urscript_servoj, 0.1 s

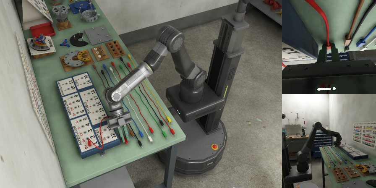R joints -16 38 68 43 67 91, 599 248 16, 0 66 -75, -100 1 0, 11. Torso joints 275. Base. Camera 826 958 1146, -27 -62 -74, -91 42 -1
servoj([-0.2737, 0.6606, 1.1887, 0.7519, 1.1778, 1.5935])
rq_move(230)
set_torso([0.275])
set_base([0.000, 0.000, 0.0000])

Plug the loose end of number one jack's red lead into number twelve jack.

servoj([-0.2758, 0.6395, 1.1694, 0.7402, 1.2062, 1.6248])
rq_move(255)
set_base([0.000, 0.000, 0.0001])
